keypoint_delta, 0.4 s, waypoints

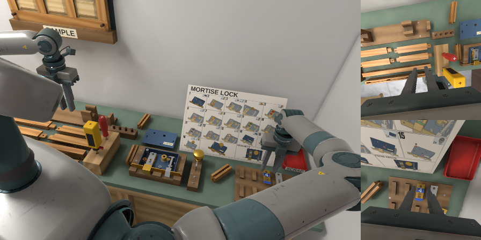R 401 756 628, -1 100 -1, 98 0 -21, 37. L -410 574 751, 0 100 -1, 98 0 -21, 24. Base. Camera 805, 3 64 77, 100 -5 0

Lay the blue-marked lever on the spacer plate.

R498523500502499500502499500 L500500500 B500500500
